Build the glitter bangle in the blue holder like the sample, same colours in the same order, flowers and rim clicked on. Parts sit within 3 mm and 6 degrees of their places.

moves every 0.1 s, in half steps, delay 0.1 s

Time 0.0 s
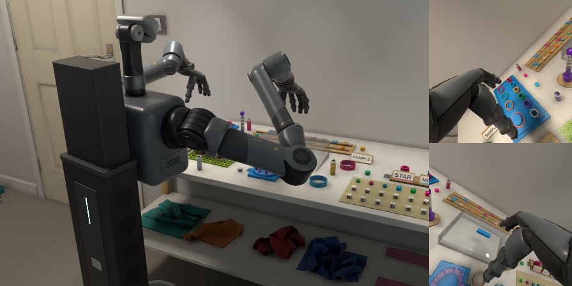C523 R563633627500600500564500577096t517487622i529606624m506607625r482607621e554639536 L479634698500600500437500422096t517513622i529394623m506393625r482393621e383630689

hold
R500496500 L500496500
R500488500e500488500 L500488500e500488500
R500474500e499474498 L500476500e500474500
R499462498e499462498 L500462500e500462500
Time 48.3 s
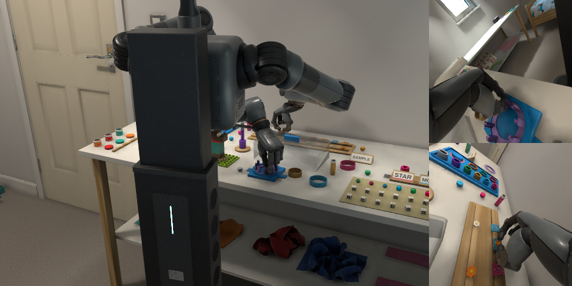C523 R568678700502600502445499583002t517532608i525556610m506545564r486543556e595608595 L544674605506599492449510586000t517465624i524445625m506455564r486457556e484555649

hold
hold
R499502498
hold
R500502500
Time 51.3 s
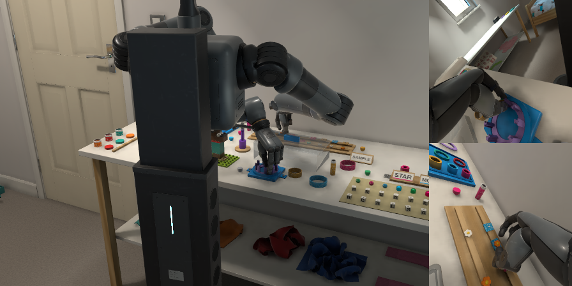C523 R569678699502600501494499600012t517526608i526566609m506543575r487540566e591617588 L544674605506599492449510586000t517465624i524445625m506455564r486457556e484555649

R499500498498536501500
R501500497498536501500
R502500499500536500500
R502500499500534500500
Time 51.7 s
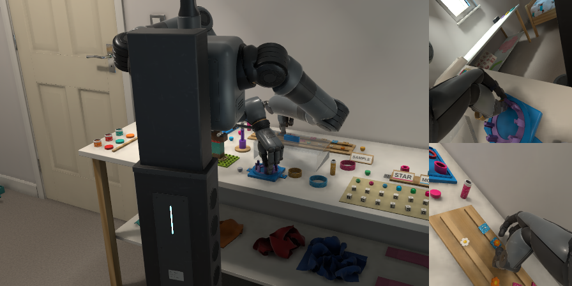C523 R569678698501600500521499598012t517526608i526566609m506543575r487540566e588622588 L544674605506599492449510586000t517465624i524445625m506455564r486457556e484555649

R501502497499534503500
R501502497500536500500
R500500500500536500500
R500498500500534500500
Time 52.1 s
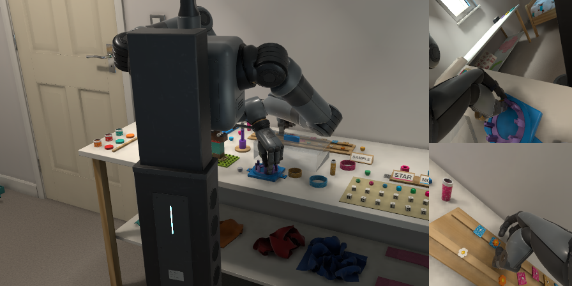C523 R570678698500600500547499588012t517526608i526566609m506543575r487540566e583626589 L544674605506599492449510586000t517465624i524445625m506455564r486457556e484555649

R502500499498530501500
R499500498500518500500 Li499513495
R500500500500506500500
hold
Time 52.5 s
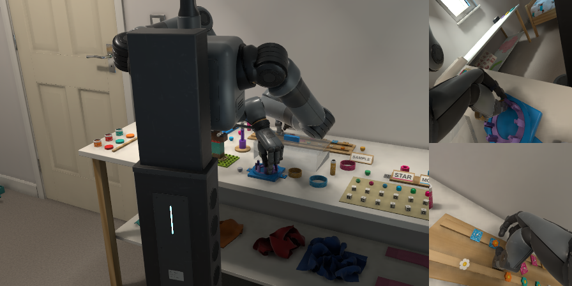C523 R570678697500600500564500577012t517526608i526566609m506543575r487540566e579628591 L544673605506599492449510586000t517465624i524445625m506455564r486457556e484555649

hold
hold
R498512501
R498522501
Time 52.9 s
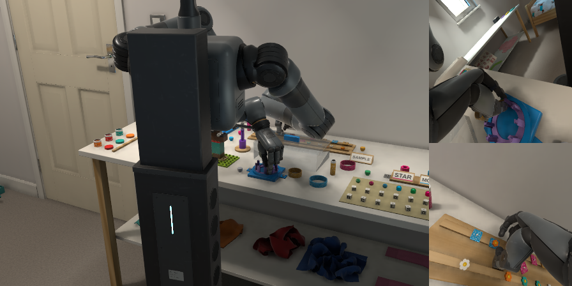C523 R570678697500600500565500576012t517526608i526566609m506543575r487540566e579628591 L544674605506599492449510586000t517465624i524445625m506455564r486457556e484555649

R498518501
hold
hold
hold
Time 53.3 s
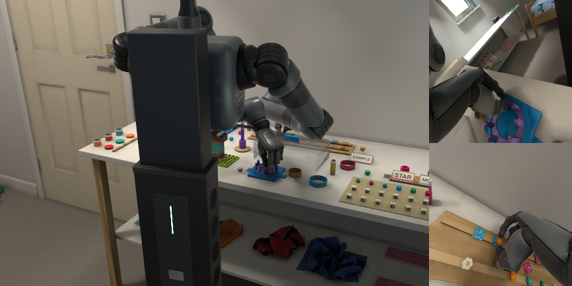C523 R569681697500600500564500577012t517526608i526566609m506543575r487540566e578629591 L544674605506599492449510586000t517465624i524445625m506455564r486457556e484555649

hold
Rt500505500i500494500 Lt502495499i500507498
R499500503 Lt500501500i500501500
Ri500494500 Li500499500
Rt500498499i500499499 Lt500502500i500499500
Rt501500499i500497498m500500499r500500499 Lt500502500i500498499
